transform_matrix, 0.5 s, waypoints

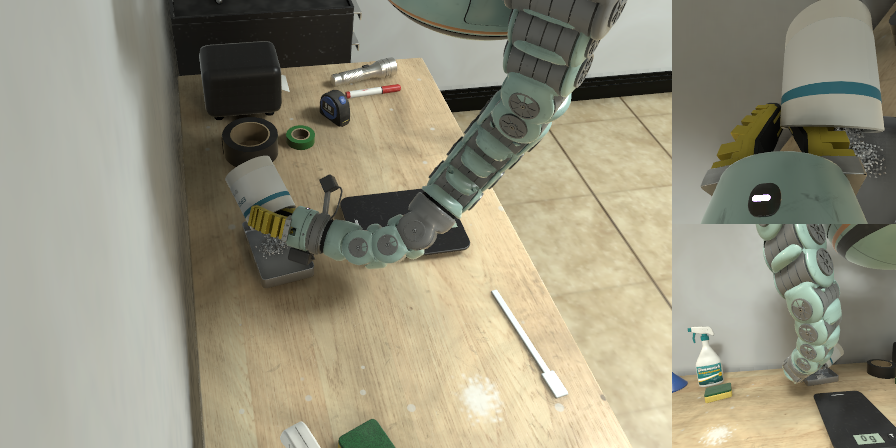R 111 -355 114, -55 -84 0, -71 46 -54, 1. Camera 882 -419 900, -67 17 -72, 20 98 4
matrix: -0.449 -0.706 -0.547 0.111 0.292 0.463 -0.837 -0.355 0.844 -0.536 -0.002 0.114; gripper: 0.001

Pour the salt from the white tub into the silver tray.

matrix: -0.384 -0.746 -0.544 0.134 0.322 0.444 -0.836 -0.352 0.866 -0.496 0.070 0.114; gripper: 0.000
